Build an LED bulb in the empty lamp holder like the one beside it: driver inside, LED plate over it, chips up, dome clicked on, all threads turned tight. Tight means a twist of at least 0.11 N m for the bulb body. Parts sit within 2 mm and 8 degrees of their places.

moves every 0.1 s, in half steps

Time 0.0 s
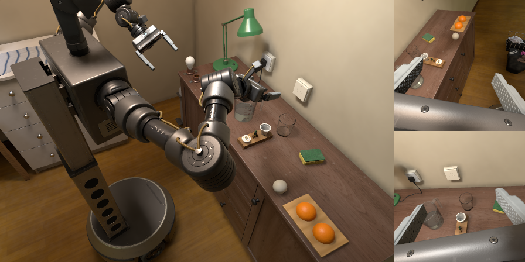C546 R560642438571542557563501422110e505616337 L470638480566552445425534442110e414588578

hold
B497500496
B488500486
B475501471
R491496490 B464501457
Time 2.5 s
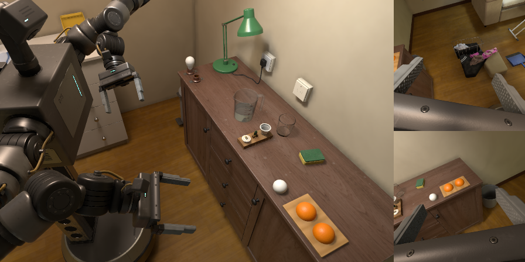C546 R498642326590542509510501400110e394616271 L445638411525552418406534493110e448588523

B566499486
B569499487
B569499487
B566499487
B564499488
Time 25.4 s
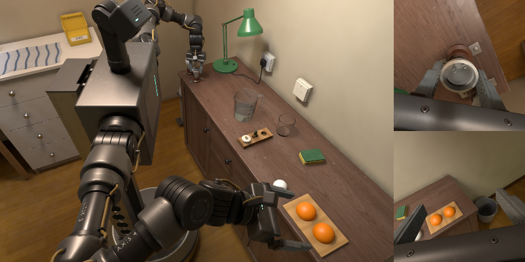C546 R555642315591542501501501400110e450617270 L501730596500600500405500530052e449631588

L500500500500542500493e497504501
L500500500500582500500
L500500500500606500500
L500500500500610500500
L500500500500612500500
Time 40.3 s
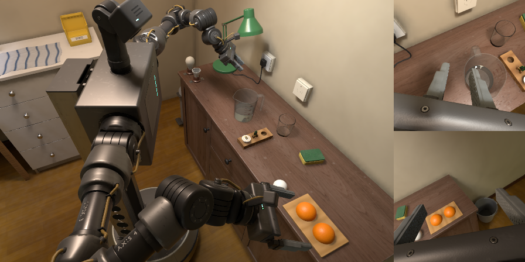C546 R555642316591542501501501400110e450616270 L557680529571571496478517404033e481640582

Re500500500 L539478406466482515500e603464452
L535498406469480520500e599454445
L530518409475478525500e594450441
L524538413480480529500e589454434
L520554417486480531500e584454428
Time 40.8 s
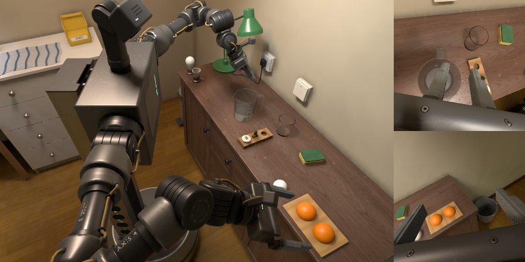C546 R555642315591542501501501400110e450616270 L566679506560579488494489401033e506630568

L514570426491480533500e580460422
L508578432497480535500e576460416
L504582435498480538500e573468408
L506582436501480537500e571482403
L506582436501480535500e567504402
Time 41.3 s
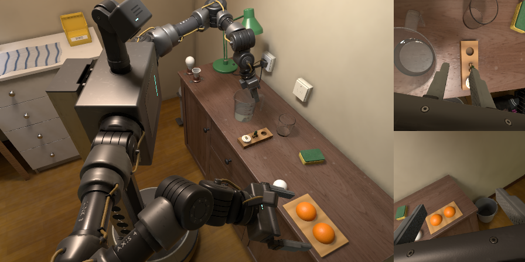C546 R555642315591542501501501400110e450616270 L569697488536593492516485403033e525621546

L504582435501480535500e560510397
L503580437502480533500e553522398
L505568444503482529500e544530406
L504558452505486526500e534536419
L502546462505488521500e525524430
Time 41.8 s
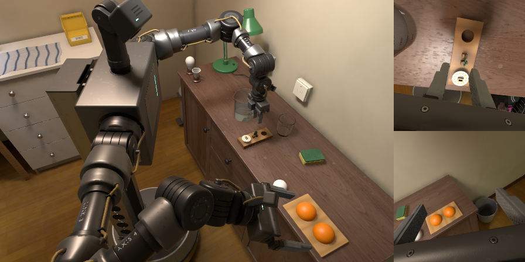C546 R555642315591542501501501400110e450616270 L571718471507600498537496407033e538627522

L500534472503490514500e516510442
L500520483502494507500e508496462
hold
L500500500
L500498500500500500500
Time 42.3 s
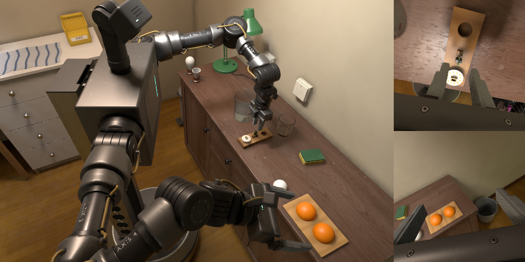C546 R555642315591542501501501400110e449617270 L571723467500600500541500409033e540628513

hold
hold
L500500500
hold
L499502502
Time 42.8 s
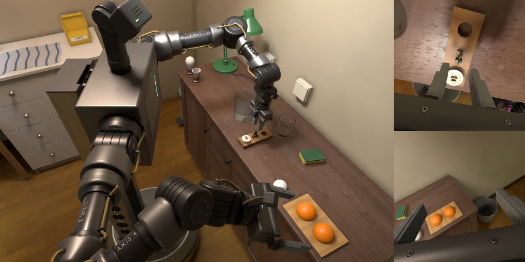C546 R555642315591542501501501400110e449617270 L571723467500600500541500409033e540628513

hold
hold
hold
L500514500500500500497
L500528500500502500500
L499534502
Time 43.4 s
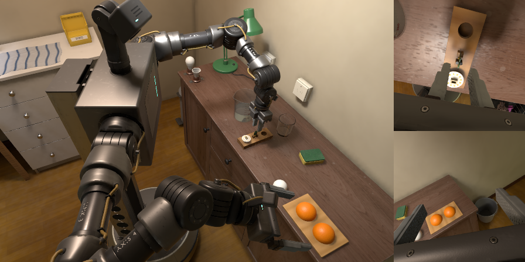C546 R555642315591542501501501400110e449617270 L571725467500600500541500409030e540630513

L499530502500502500497
L499526502
L500520500498500499497
hold
L500504500500500500497
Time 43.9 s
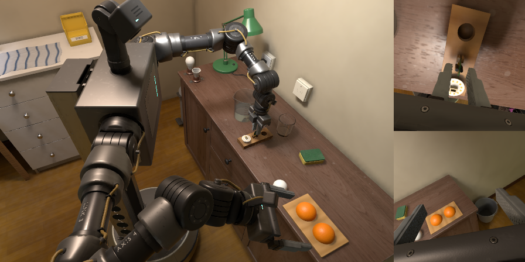C546 R555642315591542501501501400110e449617270 L571731467500600500540500408024e541634513

hold
L500500500500500500497
hold
L499498502500500500497
hold
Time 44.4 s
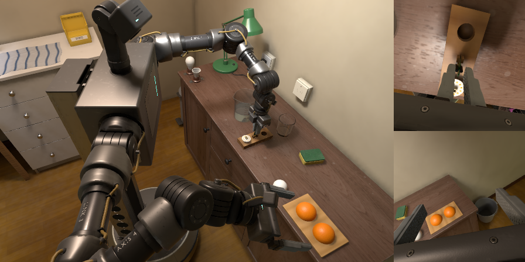C546 R555642315591542501501501400110e449617270 L571731467500600500540500408015e541634513

L500500500500500500497
hold
L500500500500500500497
hold
L499500502500500500497
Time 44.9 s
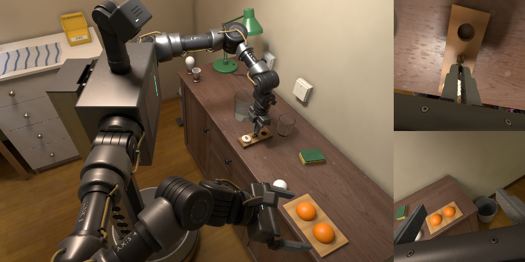C546 R555642315591542501501501400110e449617270 L571731467500600500540500408007e541634513

hold
L500500500
hold
L500494500
L500484500
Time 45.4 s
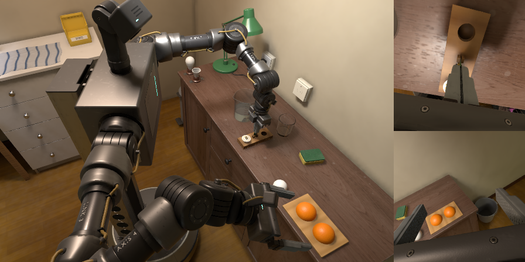C546 R555642315591542501501501400110e449617270 L571731467500600500540500408001e541634513

L500472500
L498466499
L498464499
L500464500
L500474500
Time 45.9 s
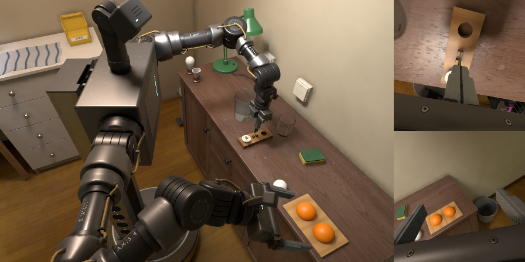C546 R555642315591542501501501400110e449617270 L571723467500600500540500408001e540629514

L500486500
hold
hold
hold
L499482514498496495500
L496462531496490488500
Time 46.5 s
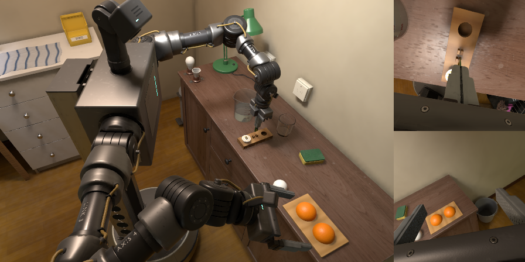C546 R555642315591542501501501400110e449617270 L571720468501600499541499409001e540627515

L495438550495484481500
L491422561492482476500e459448592
L492410570489480472500
L492406570488478471500
L491404572488478471500
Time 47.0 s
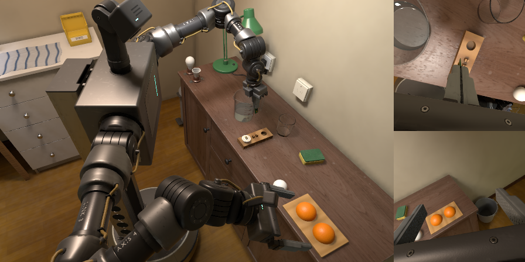C546 R555642315591542501501501400110e450617270 L569701483523597494553483417001e528616539

L490404574488478471500
L490406574485478473500
L489408577485478473500
L484418584484476474500e403490588
L478432594484472474500e395502585
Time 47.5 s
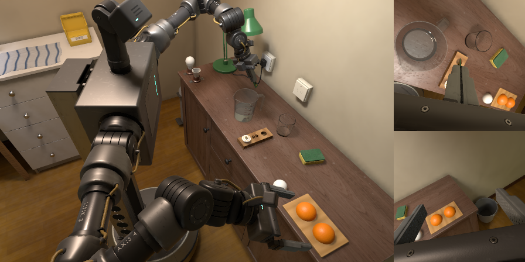C546 R555642315591542501501501400110e449617270 L566678502547588489561459432001e507610563

L468458603487468480500
L461482609489468485500
L457510610491468490500
L454532606491466494500
L450550599494468500500
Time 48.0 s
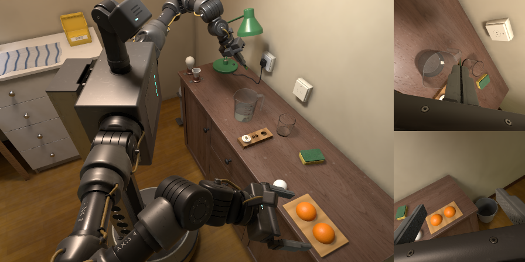C546 R555642316591542501501501400110e450617270 L556675529560580496570445455001e481620581

L448556598495468502500
L445558595495468507500
L441558595493468508500
L438556592491470512500
L433556592487470516500
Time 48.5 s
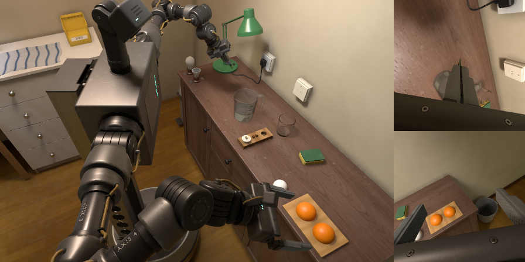C546 R555642315591542501501501400110e450617270 L542689553555583507582447480001e459634587

L431550587486470520500
L432546580485470522500
L432542574485472526500
L432538570485474528500
Re502500501 L432536568486474529500e474490500
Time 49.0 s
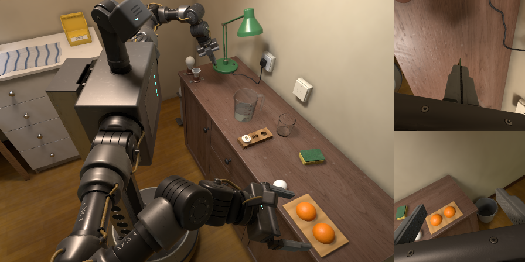C546 R555642315591542501501501400110e450617270 L525701573535593506593464508001e444640588

L432534568486472529500e482480502
Re502500501 L432534568488472530500e489474500
L435532567491474529500e496478500
Re500502500 L436532565493474528500e504476500
L440532560494476526500e510478497
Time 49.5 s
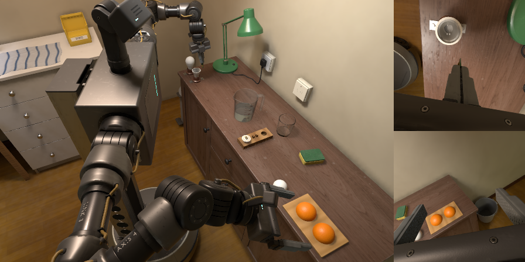C546 R555642315591542501501501400110e450617270 L508709590511599502594489532001e442635587

L454540544496482520500e513482499
L471548529497488514500e518486498
L486550514
L496540505501498503500
L500522500
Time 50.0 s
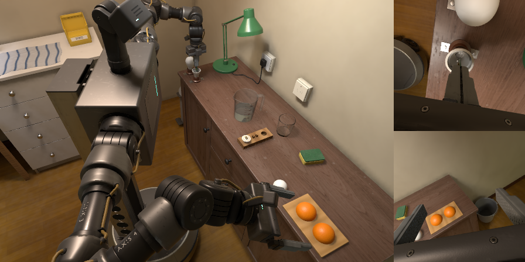C546 R555642316591542501501501400110e450617270 L501720596500600500591500541001e445632588

hold
hold
hold
hold
L500512500498498499500
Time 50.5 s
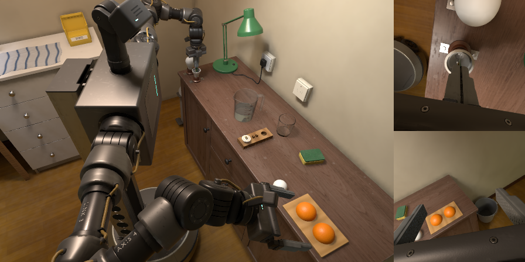C546 R555642315591542501501501400110e450617270 L501721596500600500591500541001e445632588

L500522500498496499500
L500526500
L500522500
L498524499
L500524500
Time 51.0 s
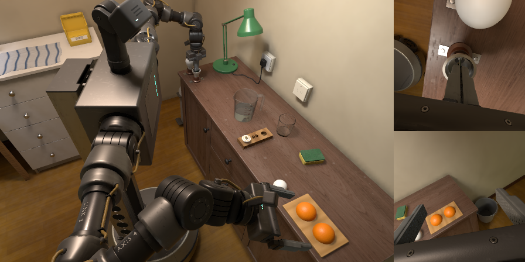C546 R555642315591542501501501400110e450617270 L501727596500600499590500543001e446633588

L500522500
L500516500
L500510500
hold
hold
hold
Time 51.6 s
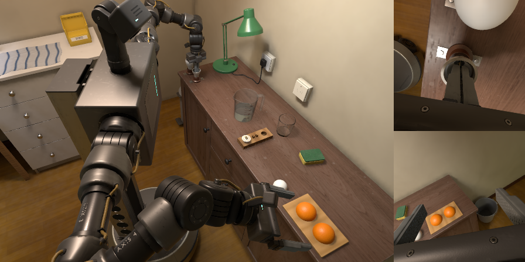C546 R555642315591542501501501400110e450617270 L501730596500600500590500543001e448634588

L500500500500500500509
hold
hold
hold
hold
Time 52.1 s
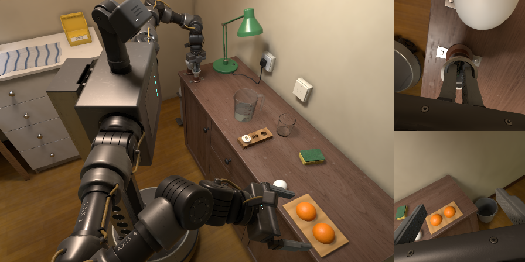C546 R555642316591542501501501400110e450617270 L501730596500600500590500543010e447634588

L500494500
L500488500
L500482500
L500478500500500500510
L498472499
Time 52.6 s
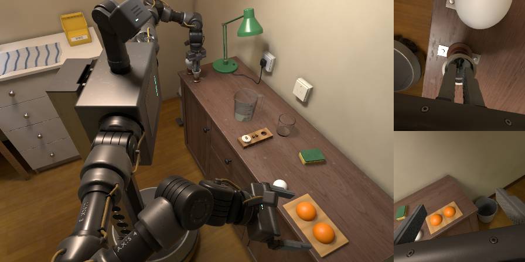C546 R555642316591542501501501400110e450617270 L501726596500600500590500543019e446633588

L500466500500500500518
L500464500
L500470500
L500484500
L500494500
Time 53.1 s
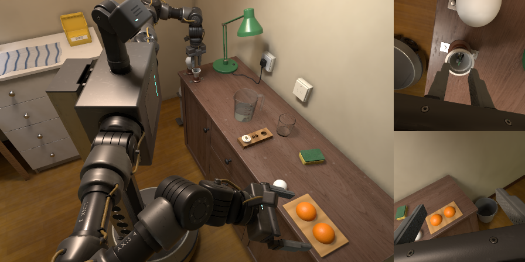C546 R555642315591542501501501400110e450617270 L501720596500600500590500543030e445632588

hold
hold
L513496484501500492500
L528490466502500484500
L547482446506500474500
L558476435507500466500
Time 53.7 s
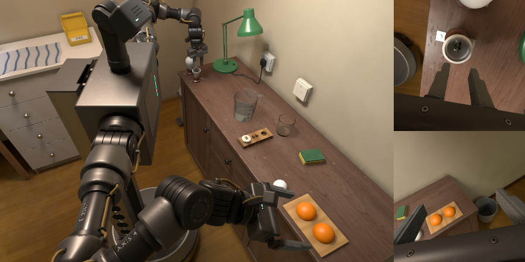C546 R555642316591542501501501400110e450617270 L506718591510600502590490543030e442631587

L567474423507500462500e472504500
L568472420507500460503e481506499
L572470417506500457500
L572470415505502459500
L571468412505502461500
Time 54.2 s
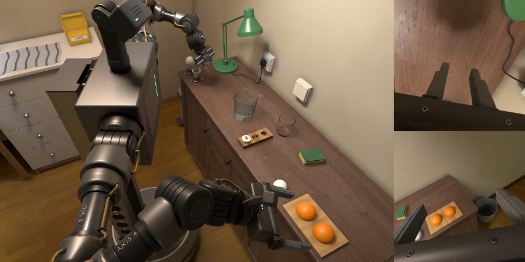C546 R555642316591542501501501400110e450617270 L522712573540591508582461542033e439631587

L574464407505502461500
L569462401501502466500
L566458397497504471500
L563456396492504477500
L558456396490506483500
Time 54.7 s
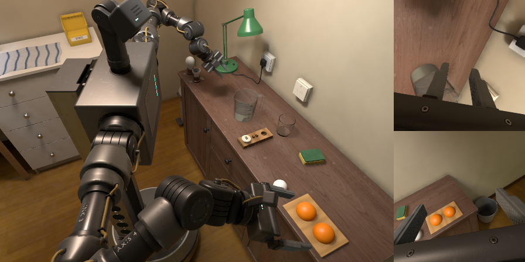C546 R555642316591542501501501400110e450617270 L540701546566575507567438540033e454636588

L555456395485506488500
L551456393483508493500
L546460389482508502500e623504467
L540470387483508506500e627492456
L538488382486506514500e642484440
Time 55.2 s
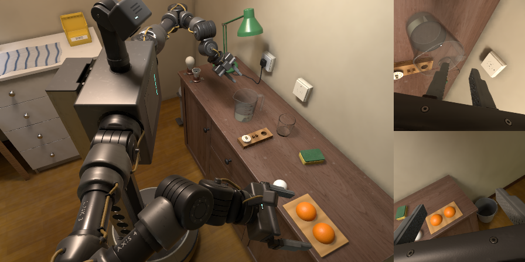C546 R555641316591542501501501400110e450616270 L552692522569572493567440544033e483638581

L531508383489506522500e639470426
L526528386495504528500e636452412
L518548395502504533500e628444398
L511560401505502536500e618446386
L504574413508500540500e603466382
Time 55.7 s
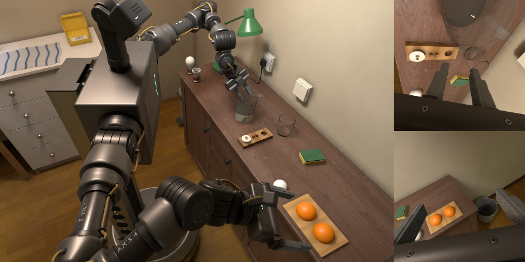C546 R555642315591542501501501400110e450617270 L559700491548587487581461544033e516628558

L502574419510500540500e589490385
L499578420510502540500e578514385
L498574424511502539500
L498568428509502536500e554520390
L499560437509500532500e543512397
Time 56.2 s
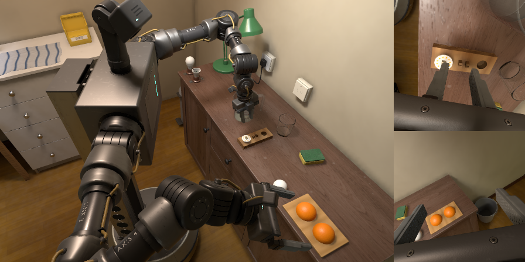C546 R555642316591542501501501400110e450617270 L559718472516599496590487541033e535629530

L499550448507500526500e531516411
L501536460505500519500e521520435
L500526474503500514500e513516456
L501512487502500507500
L498506495
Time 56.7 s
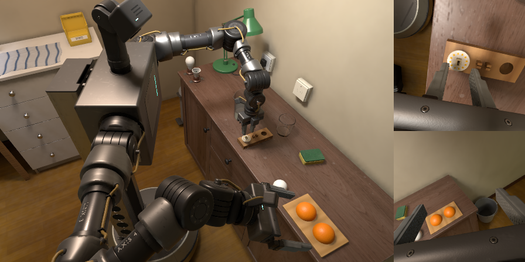C546 R555642315591542501501501400110e450617270 L559727462500600500591500541033e540633514

hold
hold
hold
L502514501500500500496
L500530500
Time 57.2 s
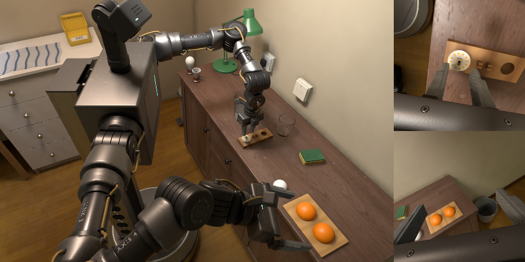C546 R555642315591542501501501400110e450617270 L559727462500600500591500540033e540633514

L499536502
L499532502498500499496
L500526500
L498520499501498498496
L498512499
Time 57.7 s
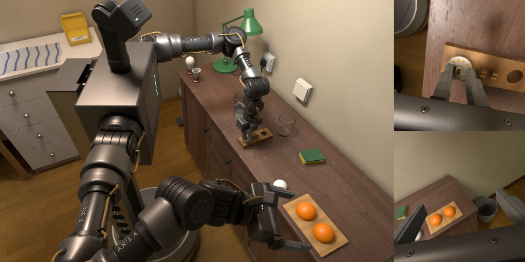C546 R555642316591542501501501400110e450617270 L559736462500600500591500541021e540639513

L500504500500500500500
hold
L500498500500500500496
hold
L500500500500500500496
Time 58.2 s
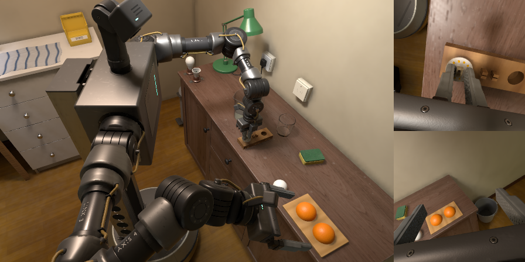C546 R555642316591542501501501400110e450617270 L559736462500600500591500541017e541639513

hold
L500500500500500500497
hold
L500500500500500500497
hold
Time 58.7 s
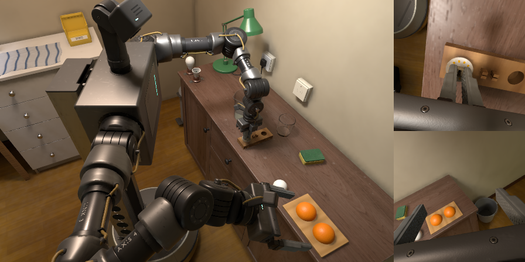C546 R555642315591542501501501400110e450617270 L559736462500600500591500541010e541639513

L499498502
L499490502
L500480500
L500470500
L500464500
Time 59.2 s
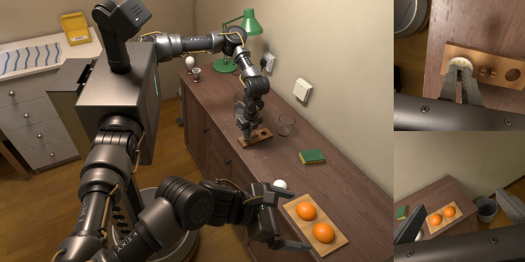C546 R555642315591542501501501400110e450617270 L559733462500600500591500541009e540637513

L500466500
L500472500
L498484499
hold
hold
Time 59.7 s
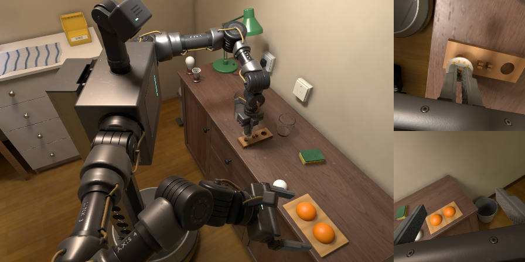C546 R555642315591542501501501400110e450617270 L559727462500600500591500541009e540633514

hold
L502478501e499478502
L500452500e497452501
L500422500e493424502
L499404502e488412504
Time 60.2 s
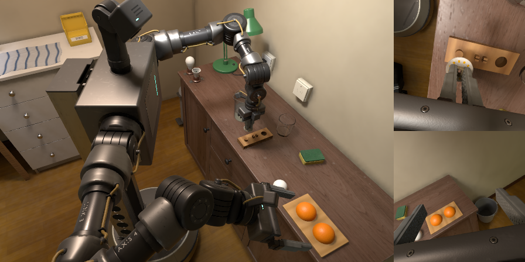C546 R555642315591542501501501400110e450617270 L559719462500600500591500541009e540625514

L499394513500500496500e478400513
L500394528499500491500e469402531
L500418560501500481500
L501444589501500470500
L500466608499500463500
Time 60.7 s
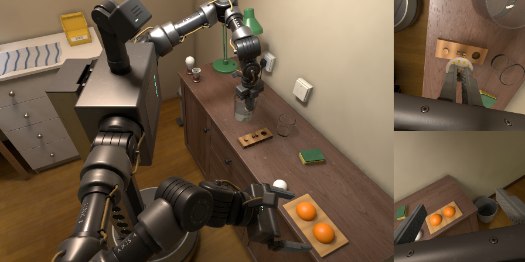C546 R555642315591542501501501400110e450617270 L559696475517599500590485541009e531606526

L502474615500500461500
L502478615501500460500
L501478612501498460500e425510612
L499478611501498460500e415520612
L498478613500500461500e402536612
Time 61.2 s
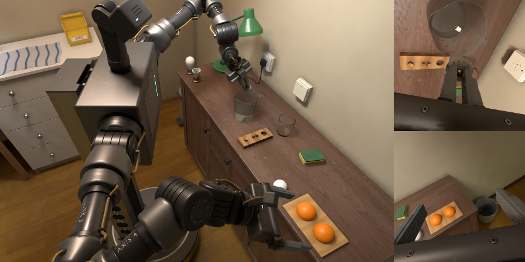C546 R555642315591542501501501400110e450617270 L559690504549587500579455541009e513607555

L497478615500500461500
L495480616501500464500
L489486616501498470500
L479494614501498477500
L467504612
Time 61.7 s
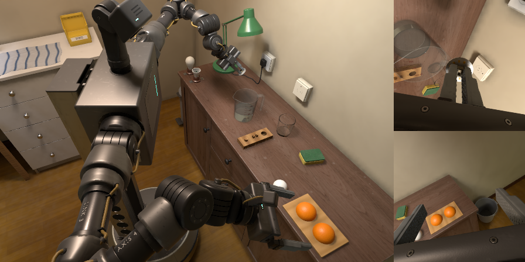C546 R555642316591542501501501400110e450617270 L556687532570572501565436542009e479625582

L457514608
L447524602500500506500
L438534596500500517500
L428542590500500528500
L425546582500500532500
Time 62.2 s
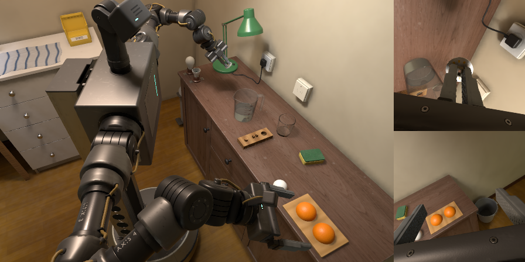C546 R555642316591542501501501400110e450617270 L543693555563578501570443542009e449640588

L423550581499498536500e460524497
L421552581500498539500e473518498
L419552580500498539500e481500499
L417550579500500539500e487478501
L417550579499500540500e495470502
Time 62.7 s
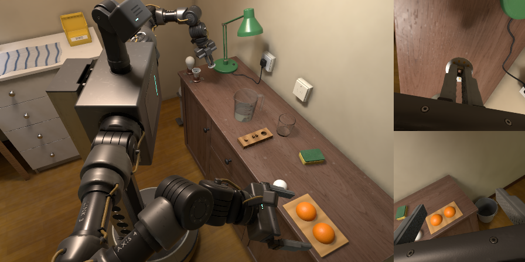C546 R555642316591542501501501400110e450617270 L521707577532595500586471543009e440642587

Re502500501 L420548578500500539500e504470501
Re502500501 L422546577501498537500e513472501
Re502500501 L426544572501498535500e519474501
Re497494501 L440542558501500530500e523478501
L455542543502500522500e523486501
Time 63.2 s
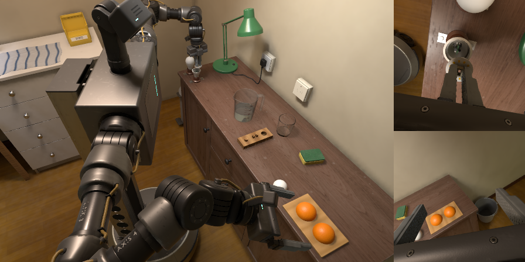C546 R555642316591542501501501400110e450617270 L503718594503600499590497543009e443635588

L476540523502500512500
L490536509
L499522502
L500508500
hold
hold
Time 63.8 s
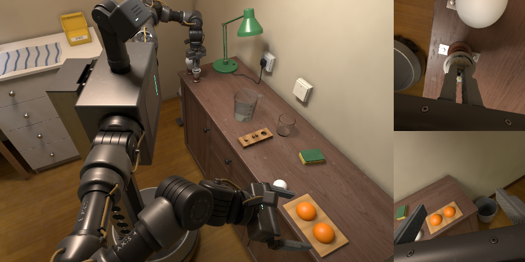C546 R555642316591542501501501400110e449616270 L501724596500600500590500543009e445634588

hold
L500504500
L500510500499500502500
L501512498
L501508498
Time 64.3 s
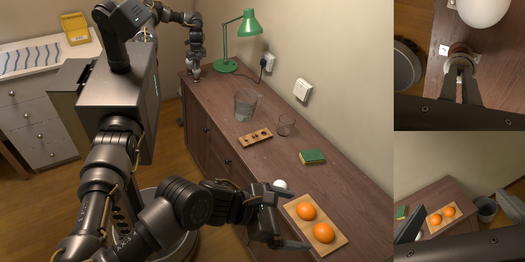C546 R555642316591542501501501400110e449616270 L501726596499600500590501543009e446635588

L500506500
L500504500
L500504500
L500504500
L500506500
